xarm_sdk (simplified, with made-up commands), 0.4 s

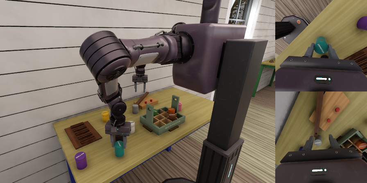R 523 6 153, 0 0 -100, -70 -71 0, 53. L 187 389 67, 0 0 -100, 70 71 0, 46. Base. Camera -340 669 575, 75 -55 -37, -60 -80 0
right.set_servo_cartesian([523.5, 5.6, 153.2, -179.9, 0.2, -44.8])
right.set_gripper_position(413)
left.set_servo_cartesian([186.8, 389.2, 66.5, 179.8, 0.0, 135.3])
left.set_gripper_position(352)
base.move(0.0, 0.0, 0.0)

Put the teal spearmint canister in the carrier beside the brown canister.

right.set_servo_cartesian([523.4, 5.2, 153.3, -179.9, 0.2, -44.8])
left.set_servo_cartesian([218.4, 337.6, 119.4, 179.9, -0.2, 135.2])
left.set_gripper_position(306)
base.move(-0.1, 0.0, 0.0)
